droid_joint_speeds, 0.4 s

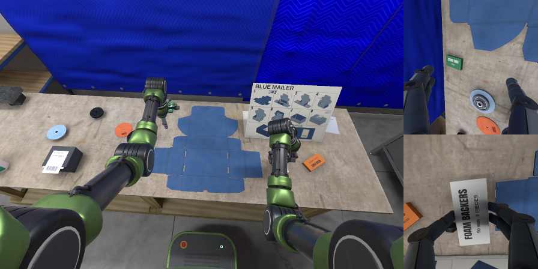R joints 8 10 89 -41 -98 -109, 495 -351 975, -17 0 -99, -4 100 0, 51, tips 0 -33 145, 12 35 147, -12 36 147. L joints 0 37 56 0 -104 0, 727 221 1013, 48 0 -88, -88 0 -48, 126, tips 0 75 145, 12 -74 147, -12 -74 147. Torso joints 800. Base. Head 3 57. Camera 106 4 1792, 54 3 -84, 5 -100 0

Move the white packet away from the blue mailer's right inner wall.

[0.28, -0.23, 0.07, 0.03, 0.29, -0.11, 0.71, 0.000, 0.000, 0.000, 0.000, 0.000, 0.000, 0.000, 0.000, 0.000, 0.00, 0.01, -0.02, 0.00, 0.01, 0.00, 0.00, 0.000, 0.000, 0.000, 0.000, 0.000, 0.000, 0.000, 0.000, 0.000, 0.000, 0.000, 0.000, 0.000, 0.00, 0.00]
